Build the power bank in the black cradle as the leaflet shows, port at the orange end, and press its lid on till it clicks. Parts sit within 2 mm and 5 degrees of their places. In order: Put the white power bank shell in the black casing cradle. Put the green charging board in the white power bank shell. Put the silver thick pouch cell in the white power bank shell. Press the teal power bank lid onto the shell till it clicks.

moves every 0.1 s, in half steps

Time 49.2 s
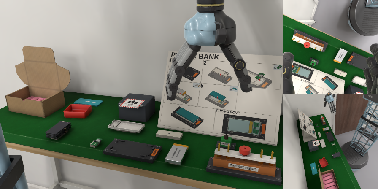C521 R536561422501600500400501502152t500408676i530590678m500590678r470590678e487397467

hold
R497502503500498500500t500503500i500497500m500497500r500497500
R494504508500494500500t500507500i500493500m500493500r500493500
R488510519501492501500t500510500i500490500m500490500r500490500
R483514529501490501500t500510499i500490499m500490499r500490499
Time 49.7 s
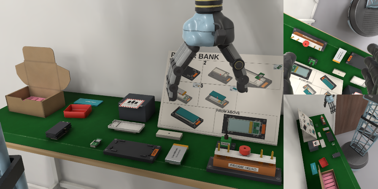C521 R535562423500600500400500498145t500414677i530583679m500583679r470583679e486397467

R475520538500488500500t500509499i500490499m500490499r500490499
R469526546499488499500t500508500i500490500m500490500r500490500
R463532557500486500500t500507500i500489500m500489500r500489500
R458536567500486500500t500507500i500489500m500489500r500489500
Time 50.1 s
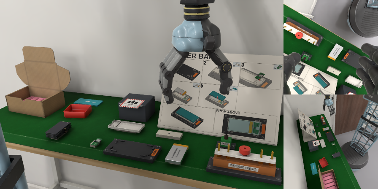C521 R529567433500600500401500490122t500424676i530570678m500570678r470570678e483399472

R456538571500484500500t500507500i500489500m500489500r500489500
R453540574500484500500t500507499i500489500m500489500r500489500
R453540574500482500500t500508499i500488500m500488500r500488500
R453540574500480500500t500509500i500488500m500488500r500488500
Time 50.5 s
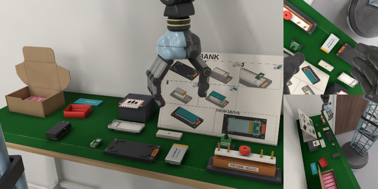C521 R520575447500600500402500478101t500432676i530556678m500556678r470556678e477403480

R453540574500480500500t500510500i500488500m500488500r500488500
R452540572500480500500t500510500i500488500m500488500r500488500
R452540572500480500500t500510500i500488500m500488500r500488500
R455538573501480499500t500510500i500488500m500488500r500488500
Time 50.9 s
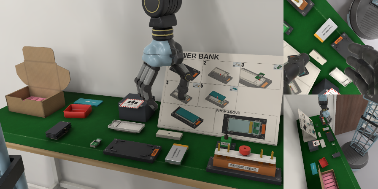C521 R511583462500600499406500465076t500443676i530542678m500542678r470542678e469409488

R455538573503480500500t500510500i500488500m500488500r500488500
R455538570500478500500t500511500i500495500m500495500r500495500
R458538570500478500500t500512500i500495500m500495500r500495500
R458536567500478500500t500512500
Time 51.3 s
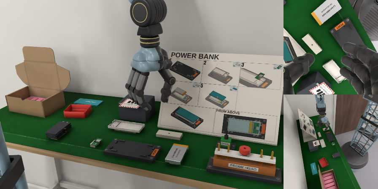C521 R502591477500600499413500451055t500455676i530533678m500533678r470533678e461415495

R461534562500478500500t500512500
R466530555500478500500t500503500i500498500m500498500r500498500
R472530547503478500500t500512497i500493498m500493498r500493498
R475528538503478500500t500502500i500500501m500500501r500500501
